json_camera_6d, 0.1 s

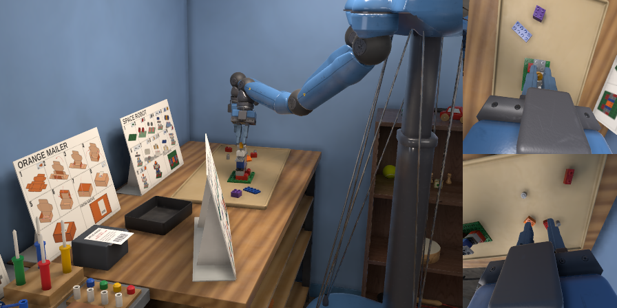R 30 -116 2382, 0 96 28, 18 -28 94, 30. L 39 -51 2056, -11 98 -14, -98 -9 20, 14. Base. Camera 706, 0 -96 -28
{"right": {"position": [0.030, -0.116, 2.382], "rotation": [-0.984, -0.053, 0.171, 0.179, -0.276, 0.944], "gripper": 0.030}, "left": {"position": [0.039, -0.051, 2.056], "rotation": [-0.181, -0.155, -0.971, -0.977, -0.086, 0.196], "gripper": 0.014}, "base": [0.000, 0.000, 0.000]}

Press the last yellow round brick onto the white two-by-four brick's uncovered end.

{"right": {"position": [0.030, -0.116, 2.381], "rotation": [-0.984, -0.053, 0.171, 0.179, -0.277, 0.944], "gripper": 0.030}, "left": {"position": [0.044, -0.044, 2.060], "rotation": [-0.163, -0.167, -0.972, -0.983, -0.057, 0.174], "gripper": 0.000}, "base": [0.000, 0.000, 0.000]}
